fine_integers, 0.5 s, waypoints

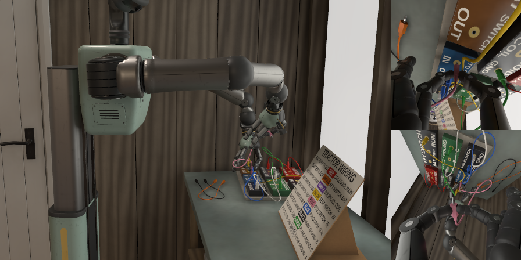R 577 255 278, 0 64 -77, -91 -32 -27, 5, tips 0 -15 129, 23 91 138, 0 8 131, -23 91 138. L 533 483 79, 8 -35 -93, 94 33 -4, 4, tips 0 12 144, 23 -78 145, 0 -9 146, -23 -89 140. Base. Camera 363 -1385 606, -4 98 -19, 100 5 1
57729,25462,27763,-21141,13494,4856,543,0,-1490,12914,2303,9115,13774,0,823,13089,-2303,9121,13797,53305,48284,7902,16371,23326,-3536,405,0,1234,14412,2303,-7758,14490,0,-940,14601,-2303,-8853,14038,0,0,0

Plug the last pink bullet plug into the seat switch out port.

57731,25449,27776,-21142,13500,4859,0,0,-1207,12786,2303,9125,13766,0,403,12820,-2303,9112,13806,53368,48242,6172,16430,23412,-3446,0,0,-1476,12890,2303,-7764,14484,0,2860,11948,-2303,-8947,13929,0,-2,0
